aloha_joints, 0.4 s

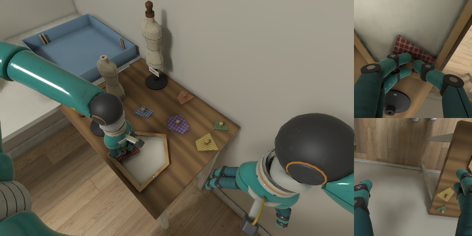R joints 134 72 -69 125 121 -96 -3, 365 -130 1006, 0 0 -100, 0 100 0, 126, tips 0 -75 146, 12 74 147, -12 74 147. L joints 133 86 -106 140 -87 74 -99, 366 232 836, 3 7 -100, -100 -5 -3, 2, tips 0 9 145, 12 -11 147, -12 -10 146. Torso joints 363. Base. Camera 213 -56 1418, 49 29 -82, 53 -85 2
[2.314, 1.504, -1.842, 2.445, -1.516, 1.288, -1.724, 0.02, 0.000, 0.009, 0.145, 0.012, -0.011, 0.147, -0.012, -0.010, 0.146, 2.340, 1.252, -1.204, 2.187, 2.105, -1.675, -0.057, 1.00, 0.000, -0.075, 0.146, 0.012, 0.074, 0.147, -0.012, 0.074, 0.147, 0.363, 0.000, 0.000, 0.000]

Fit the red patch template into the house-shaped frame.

[2.301, 1.511, -1.847, 2.451, -1.535, 1.282, -1.723, 0.00, 0.000, 0.002, 0.142, 0.012, -0.004, 0.144, -0.012, -0.005, 0.145, 2.340, 1.252, -1.204, 2.187, 2.105, -1.675, -0.057, 1.00, 0.000, -0.075, 0.146, 0.012, 0.074, 0.147, -0.012, 0.074, 0.147, 0.363, 0.000, 0.000, 0.000]
